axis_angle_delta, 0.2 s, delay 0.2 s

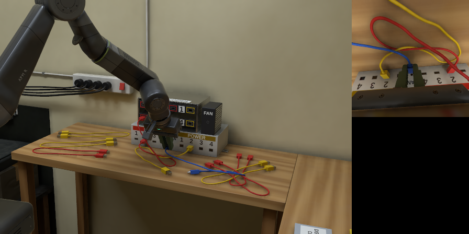R 539 -407 36, 52 -8 -85, 15 99 0, 11. Camera -706 -683 494, 94 19 -27, 20 -98 2

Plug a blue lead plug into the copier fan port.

position: 0.4 0.0 -0.3; rotation: -0.78 0.22 -0.58 0.2; gripper: 0.0
